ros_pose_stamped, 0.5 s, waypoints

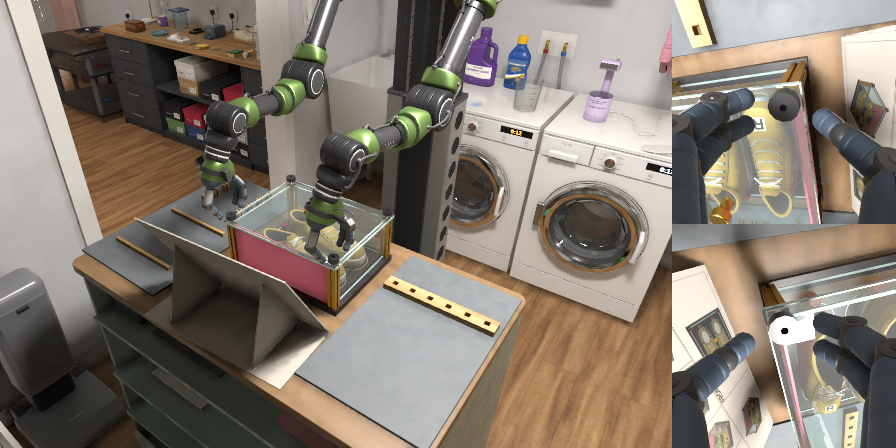R 687 -162 1051, -17 2 -98, -98 9 17, 45, tips 0 -32 145, 12 30 147, -12 30 147. L 687 163 1050, -17 5 -98, 95 -27 -17, 44, tips 0 31 145, 12 -31 147, -12 -30 147. Base. Camera 1463 703 1748, -69 -47 -55, -56 83 0
right_pose: {position: {x: 0.6873, y: -0.1625, z: 1.0513}, orientation: {x: 0.672, y: -0.735, z: -0.065, w: 0.058}}
right_gripper: {position: 0.0447}
right_thumb: {thumb_x: 0.0000, thumb_y: -0.0315, thumb_z: 0.1453}
right_index: {index_x: 0.0115, index_y: 0.0303, index_z: 0.1469}
right_middle: {middle_x: -0.0115, middle_y: 0.0303, middle_z: 0.1466}
left_pose: {position: {x: 0.6873, y: 0.1631, z: 1.0503}, orientation: {x: -0.796, y: -0.599, z: 0.051, w: 0.071}}
left_gripper: {position: 0.0444}
left_thumb: {thumb_x: 0.0000, thumb_y: 0.0311, thumb_z: 0.1453}
left_index: {index_x: 0.0115, index_y: -0.0306, index_z: 0.1467}
left_middle: {middle_x: -0.0115, middle_y: -0.0302, middle_z: 0.1467}
base: {forward: 0.0000, left: 0.0000, turn_left: 0.000}

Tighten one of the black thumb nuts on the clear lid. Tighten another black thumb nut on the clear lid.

right_pose: {position: {x: 0.6863, y: -0.1623, z: 1.0305}, orientation: {x: 0.672, y: -0.735, z: -0.065, w: 0.058}}
right_gripper: {position: 0.0198}
right_thumb: {thumb_x: 0.0000, thumb_y: -0.0189, thumb_z: 0.1453}
right_index: {index_x: 0.0115, index_y: 0.0169, index_z: 0.1470}
right_middle: {middle_x: -0.0115, middle_y: 0.0173, middle_z: 0.1467}
left_pose: {position: {x: 0.6874, y: 0.1630, z: 1.0307}, orientation: {x: -0.800, y: -0.593, z: 0.052, w: 0.070}}
left_gripper: {position: 0.0187}
left_thumb: {thumb_x: 0.0000, thumb_y: 0.0181, thumb_z: 0.1452}
left_index: {index_x: 0.0115, index_y: -0.0166, index_z: 0.1468}
left_middle: {middle_x: -0.0115, middle_y: -0.0164, middle_z: 0.1468}
base: {forward: -0.0003, left: -0.0005, turn_left: 0.000}
